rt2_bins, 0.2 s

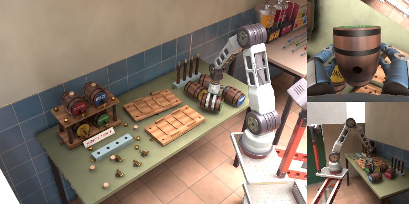R 447 -398 78, -1 -1 -100, 47 88 -1, 95, tips 18 -56 147, 18 55 147, -18 55 147, -18 -56 147. Base. Camera 925 1134 1329, -5 -78 -63, -100 6 0

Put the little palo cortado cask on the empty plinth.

0 150 140 149 129 128 112 94 128 128 128 128 128 128 128 128 128 128 128 129 128 128 128
